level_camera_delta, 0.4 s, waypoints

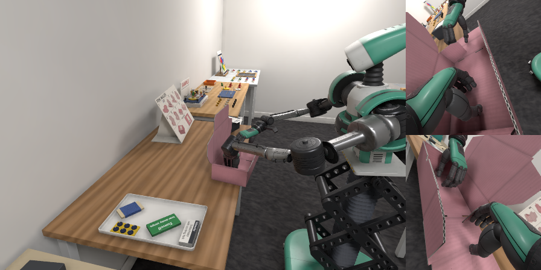R 222 630 1235, -31 94 -16, -83 -35 -43, 46, tips -1 14 122, 21 75 125, 4 75 125, -12 75 122, -28 78 109. L 158 640 1026, 5 100 -1, -16 0 -99, 41, tips 13 -18 124, 21 -75 125, 4 -73 124, -12 -75 122, -28 -78 109. Base. Camera 1437, 0 40 92, 100 -1 0

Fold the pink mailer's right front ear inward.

R477491439499528496484t516517499i500493499m500496499r500495500l500494500 L501518497498501498505t500497500i500500500m499483505r500500500l500500500 B500500500
